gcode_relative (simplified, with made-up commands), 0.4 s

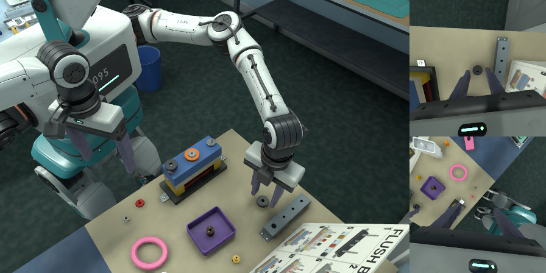R 276 -134 207, 0 0 -100, -97 -25 0, 100. L 587 65 41, 0 0 -100, 99 -11 0, 46. Base. Camera 677 -333 745, -37 53 -77, 84 55 -2

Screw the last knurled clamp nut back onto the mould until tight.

T2 G91 G1 X-0.5 Y-0.2 Z-18.4
